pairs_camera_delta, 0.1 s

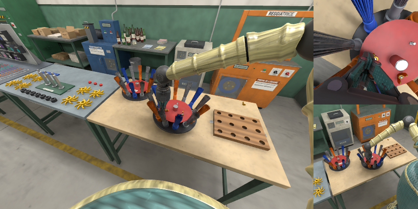R 36 24 723, 0 75 66, 100 0 -1, 0. Base. Camera 627, 0 -75 -66

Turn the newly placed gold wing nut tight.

position x=+11 y=-26 z=+32 rotation rx=+0.3 ry=-0.2 rz=+0.1 grip=+1 | base forward=+0 left=+0 turn_left=+0.0
